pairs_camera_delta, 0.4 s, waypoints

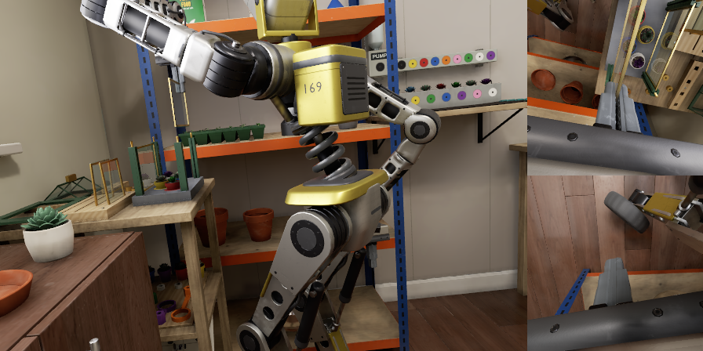R 352 284 1147, 10 99 2, -98 10 -19, 0. L -245 -256 1046, 10 98 17, -99 10 0, 3. Base. Camera 1033, -10 -98 -17

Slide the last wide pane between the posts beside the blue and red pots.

R: grip=+1 | L: position x=+12 y=+99 z=+18 rotation rx=+0.0 ry=+0.0 rz=-0.1 grip=-3 | base forward=+0 left=+0 turn_left=+0.0
